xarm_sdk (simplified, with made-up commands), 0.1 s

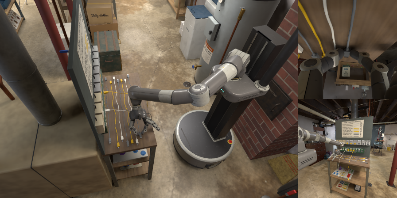R 715 82 804, 5 53 -85, -100 7 -2, 12, tips 0 -19 176, 30 124 158, 0 16 178, -30 123 158. Base. Camera 893 680 1919, -23 -59 -77, -95 32 3
arm.set_servo_cartesian([714.6, 81.8, 803.7, -178.7, 31.9, -93.1])
arm.set_gripper_position(66)
arm.move_thumb(0.0, -19.4, 175.8)
arm.move_index(30.3, 123.7, 157.7)
arm.move_middle(0.0, 15.6, 178.0)
arm.move_ring(-30.3, 122.7, 158.4)
base.move(0.0, 0.0, 0.0)

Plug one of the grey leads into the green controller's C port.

arm.set_servo_cartesian([713.7, 82.5, 810.2, -178.9, 31.9, -93.2])
arm.set_gripper_position(45)
arm.move_thumb(0.0, -18.5, 174.9)
arm.move_index(30.3, 117.5, 162.8)
arm.move_middle(0.0, 12.9, 176.4)
arm.move_ring(-30.3, 117.6, 162.8)
base.move(0.1, 0.0, 0.0)
